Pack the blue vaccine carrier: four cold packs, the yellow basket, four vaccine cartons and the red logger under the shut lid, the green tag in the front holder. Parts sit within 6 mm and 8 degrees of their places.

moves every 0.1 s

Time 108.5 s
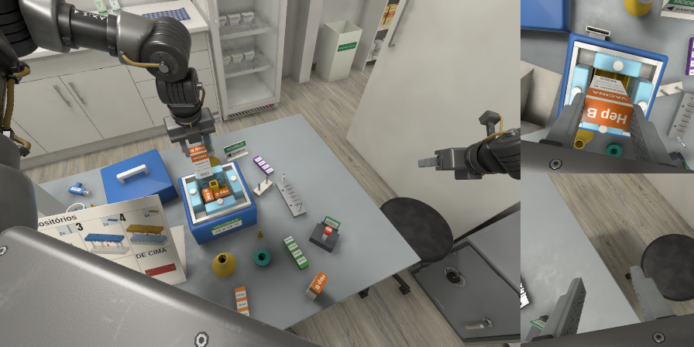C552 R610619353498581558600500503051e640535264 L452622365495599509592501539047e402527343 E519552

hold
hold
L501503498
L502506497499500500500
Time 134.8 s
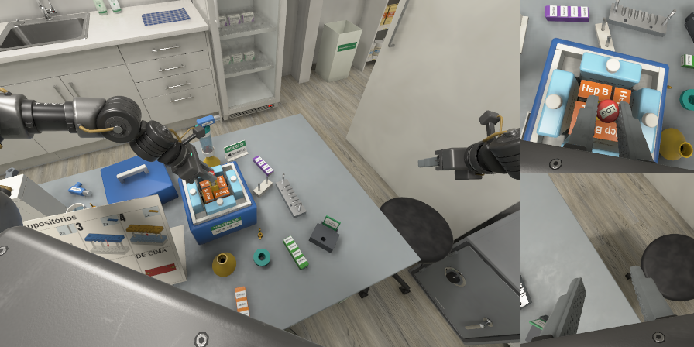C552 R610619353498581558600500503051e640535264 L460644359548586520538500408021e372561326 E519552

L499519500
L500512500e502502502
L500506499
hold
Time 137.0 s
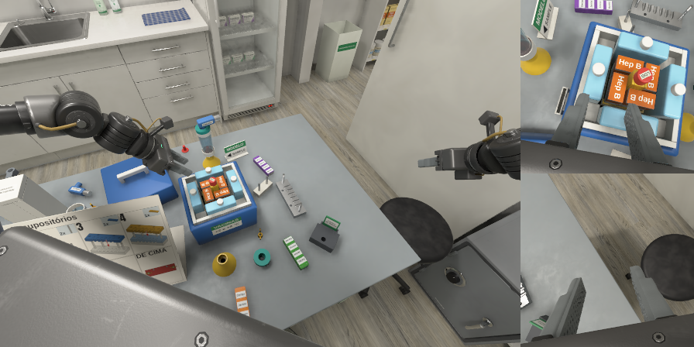C552 R610619353498581558600500503051e641535264 L438639364549584523542500409040e361556313 E519552

L449512513501497498500
L449511513501497498500
L450511513502497498500
L449511513502497498500
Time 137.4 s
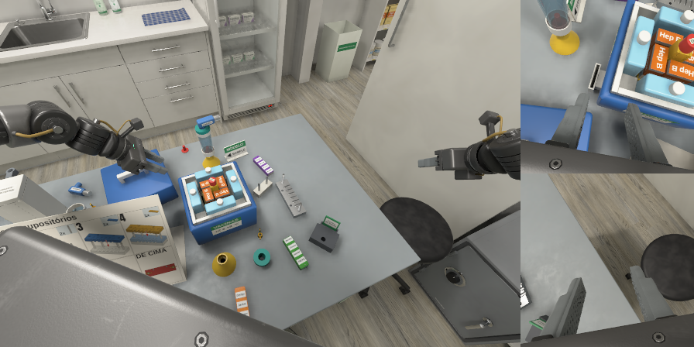C552 R610619353498581558600500503051e640535264 L417644370551582527546500411040e354557304 E519552

L449512512501497498500
L449512513501497498500
L450512513501497498500
L450511513502497498500
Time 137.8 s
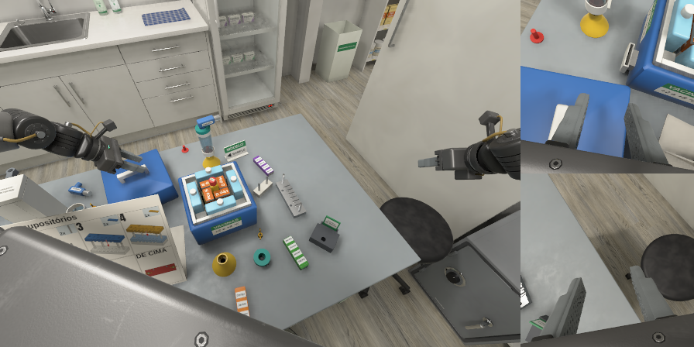C552 R610619353498581558600500503051e640535264 L396648375553580530550500413040e352557301 E519552

L453510512502497498500
L459509510501498498500
L469507507
L479505505501499500500
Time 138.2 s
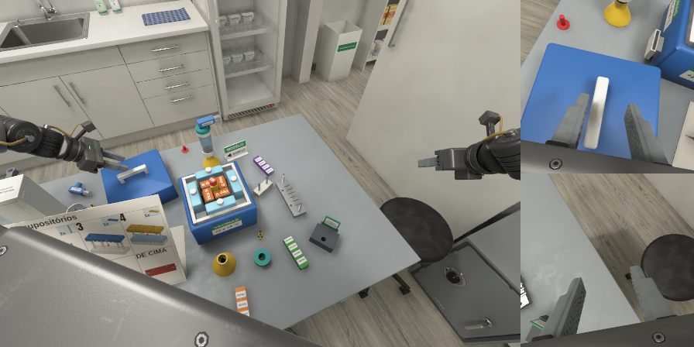C552 R610619353498581558600500503051e640535264 L380652378554578532551500414040e354559302 E519552

L488503503
L496501501500499500500
hold
hold
hold
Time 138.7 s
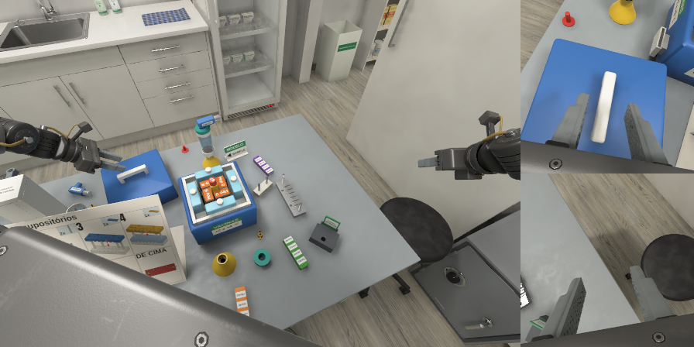C552 R610619353498581558600500503051e640535264 L378652379554578533552500415040e354560303 E519552

L503505502
L506511503
L508517503
L508520504500500500487
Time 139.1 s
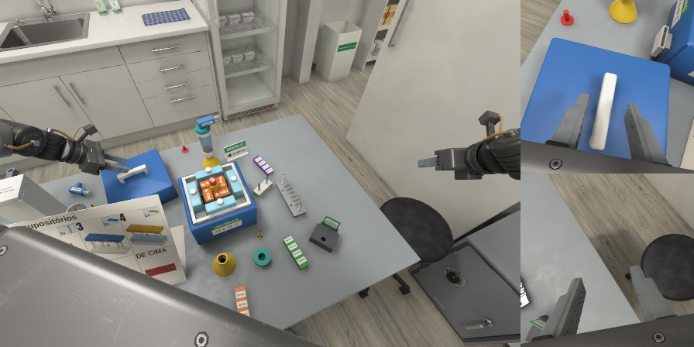C552 R610619353498581558600500503051e640535264 L380656380553578533552500415040e355562305 E519552

L507521503
L504521502
L503519501
L502518501
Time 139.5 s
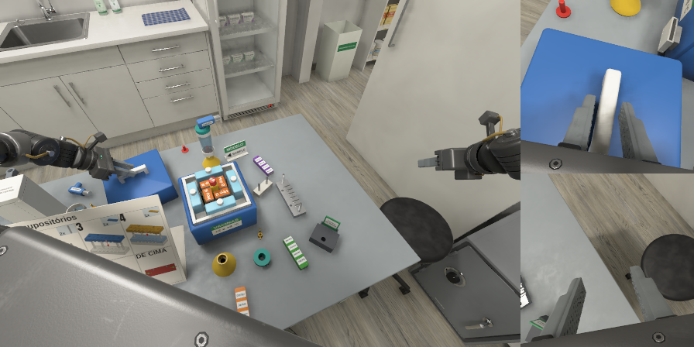C552 R610619353498581558600500503051e640535264 L382665381554578532552500415027e359567309 E519552

L502513501
L502508501
L501503500
L500501500
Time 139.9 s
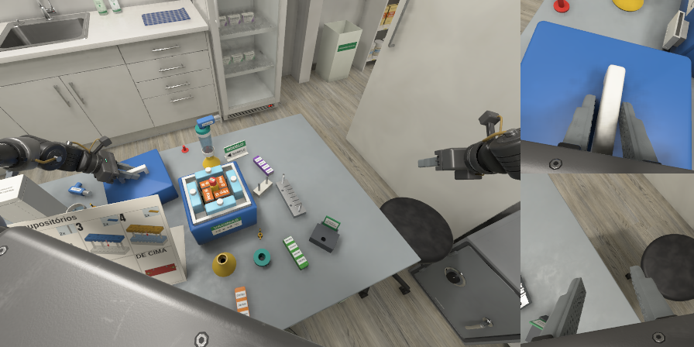C552 R610619353498581558600500503051e640535264 L383669381554578533552500415027e360570310 E519552

hold
L500500500500500500473
hold
hold
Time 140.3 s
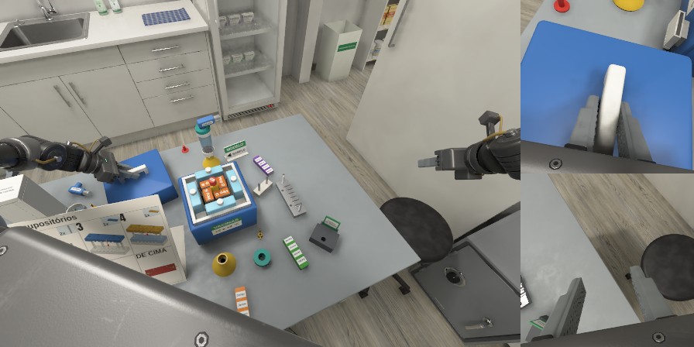C552 R610619353498581558600500503051e640535264 L383669381554578533552500415018e360570310 E519552

hold
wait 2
L500498499
L500492499
L500483500
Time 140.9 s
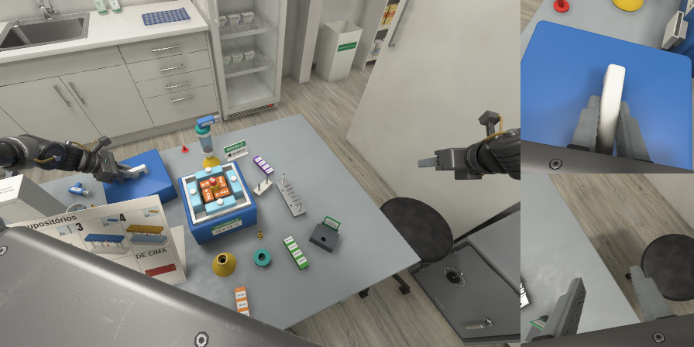C552 R610619353498581558600500503051e640535264 L383668381553578532552499415018e360569309 E519552

L500467501
L501453499
L502444498501501500500
L504441498
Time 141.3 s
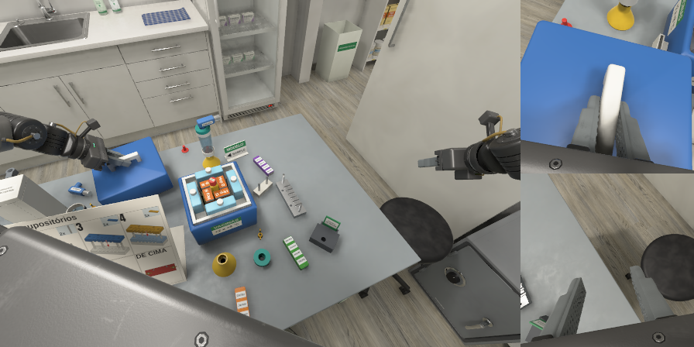C552 R610619353498581558600500503051e640535264 L383649381553578532552500415018e355560304 E519552

L506442498
L507443499500501499500
L509442499500502499500
L510442498501502499500
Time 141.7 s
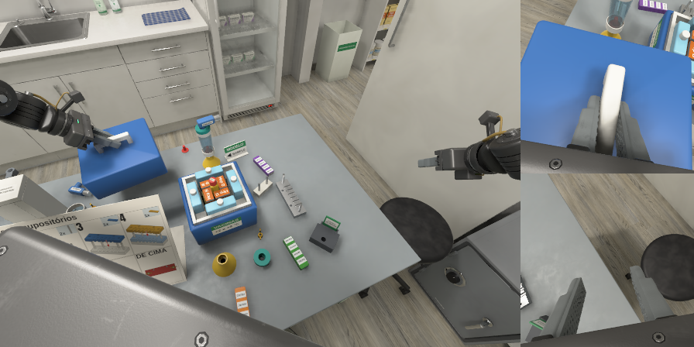C552 R610619353498581558600500503051e640535264 L386626380554578531551500414018e351554297 E519552

L512443497501502499500
L515443497500502499500
L522446499500502500500
L530450502501503500500
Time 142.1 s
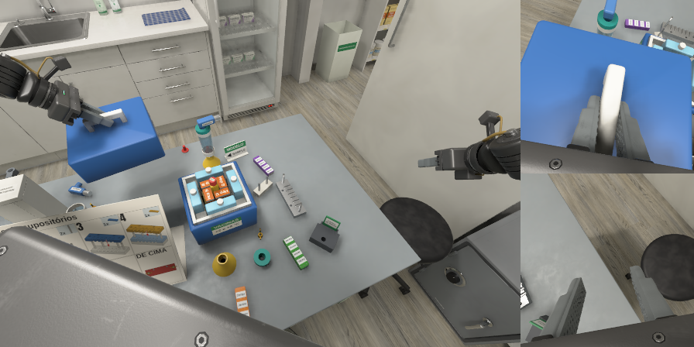C552 R610619353498581558600500503051e640535264 L393604379554578530548500413018e350550296 E519552

L539457504
L545465505500503499500
L551474505
L554483506500502499500e513494522
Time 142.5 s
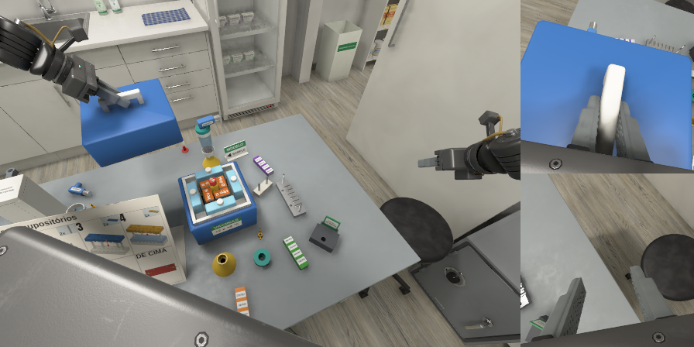C552 R610619353498581558600500503051e640535264 L412591382556578529546500411018e354548303 E519552

L556490507500502500500e514493525
L556494507500503500500e518494528
L556500504e518496526
L556505501501502499500
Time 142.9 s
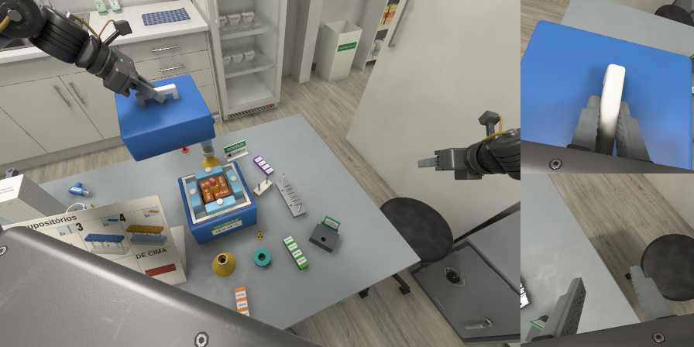C552 R610619353498581558600500503051e640535264 L435590384556578527543500410018e361546314 E519552

L554510495501502499500
L550516488500502500500
L543524479500502500500
L535531471500502500500
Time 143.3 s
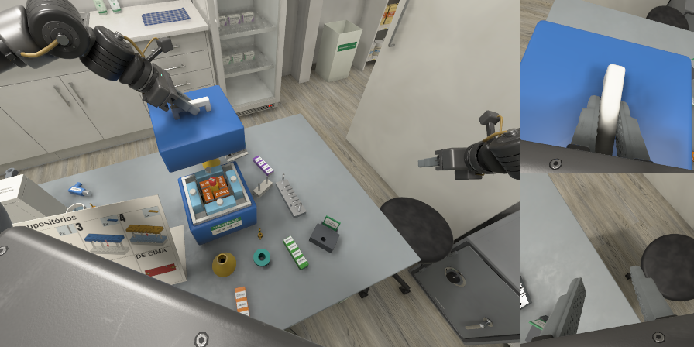C552 R610619353498581558600500503051e640535264 L455599379557578526541500409018e367548322 E519552

L524536465500502500500
L515536462
L507533464
L503529468499501499500
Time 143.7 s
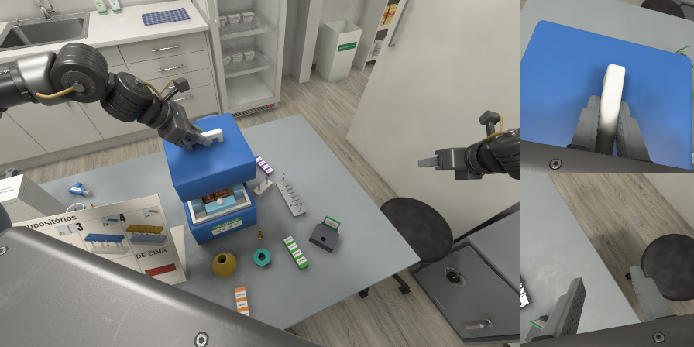C552 R610619353498581558600500503051e640535264 L461613365558578526540501408018e366554321 E519552

L500521477
L500513485
hold
L500501498
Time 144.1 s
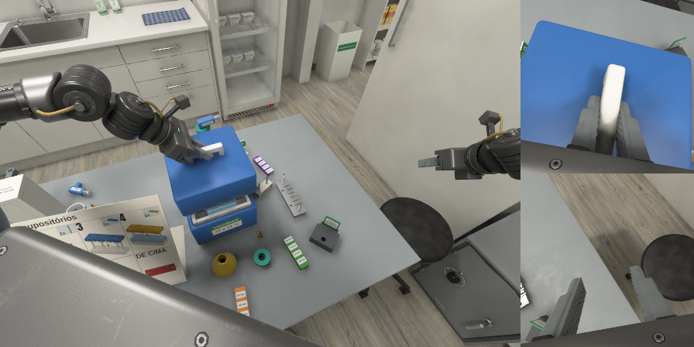C552 R610619353498581558600500503051e640535264 L461618360558578525539500408018e364557318 E519552

hold
hold
hold
L500506499
L500515498500501501500
